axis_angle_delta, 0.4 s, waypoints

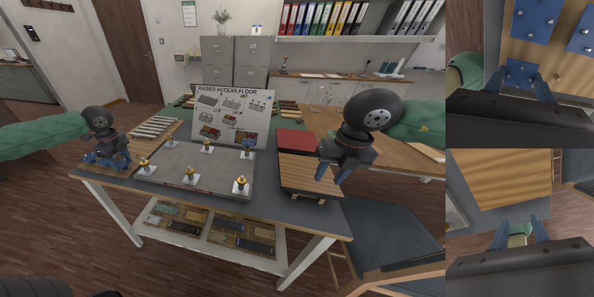R 499 -219 123, 0 0 -100, -3 -100 0, 42. L 517 542 21, 0 -1 -100, 100 -3 0, 55. Base. Camera 143 20 454, 78 17 -60, 21 -98 0

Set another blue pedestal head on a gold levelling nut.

right position: 0.0 0.0 0.0; rotation: 1.00 -0.09 -0.01 0.1
left position: -0.1 -0.3 3.0; rotation: 0.74 -0.67 0.02 0.1; gripper: 4.5
base: 0.0 0.0 0.0
